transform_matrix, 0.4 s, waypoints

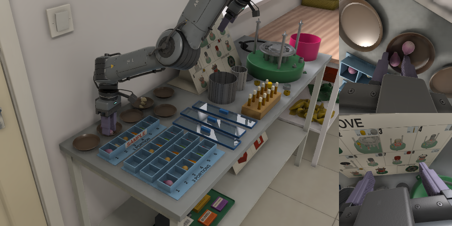R 349 -277 255, 48 -7 -87, 8 -99 12, 94. L 434 394 24, -5 16 -99, 26 -95 -17, 30. Base. Camera -356 1075 739, 51 -67 -53, -80 -60 0
right matrix: 0.874 0.078 0.480 0.349 0.127 -0.989 -0.072 -0.277 0.470 0.124 -0.874 0.255; gripper: 0.094
left matrix: 0.965 0.260 -0.046 0.434 0.264 -0.951 0.161 0.394 -0.002 -0.168 -0.986 0.024; gripper: 0.030
base: 0.000 0.000 0.000

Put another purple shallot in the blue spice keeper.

right matrix: 0.874 0.079 0.479 0.349 0.130 -0.989 -0.074 -0.277 0.468 0.127 -0.875 0.256
left matrix: 0.965 0.257 -0.044 0.434 0.261 -0.953 0.152 0.394 -0.003 -0.158 -0.987 0.024; gripper: 0.020
